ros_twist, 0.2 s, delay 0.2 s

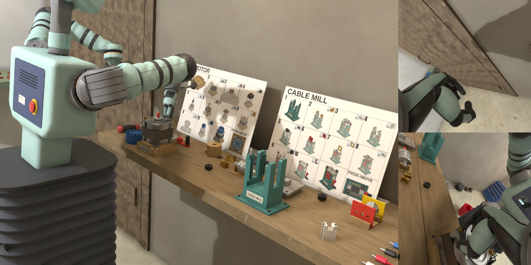R 452 -21 122, 0 -1 -100, -82 -57 0, 0, tips 12 29 91, 15 47 93, 6 37 54. L 481 403 153, 0 0 -100, -55 -83 0, 9, tips 15 -24 91, 14 -55 92, 5 -36 62. Base. Camera -533 -1280 612, 64 70 -32, 75 -66 6

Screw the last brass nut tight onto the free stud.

right_twist: {linear: {x: 0.000, y: 0.000, z: 0.000}, angular: {x: 0.00, y: 0.00, z: 0.00}}
right_gripper: {position: 0.004}
right_thumb: {thumb_x: 0.002, thumb_y: -0.016, thumb_z: 0.000}
right_index: {index_x: 0.000, index_y: 0.006, index_z: 0.001}
right_middle: {middle_x: 0.000, middle_y: 0.000, middle_z: 0.000}
left_twist: {linear: {x: 0.000, y: 0.000, z: 0.000}, angular: {x: 0.00, y: 0.00, z: 0.00}}
left_gripper: {position: 0.009}
left_thumb: {thumb_x: 0.000, thumb_y: 0.000, thumb_z: 0.000}
left_index: {index_x: 0.000, index_y: 0.000, index_z: 0.000}
left_middle: {middle_x: 0.000, middle_y: 0.000, middle_z: 0.000}
cmd_vel: {linear: {x: 0.000, y: 0.000}, angular: {z: 0.00}}
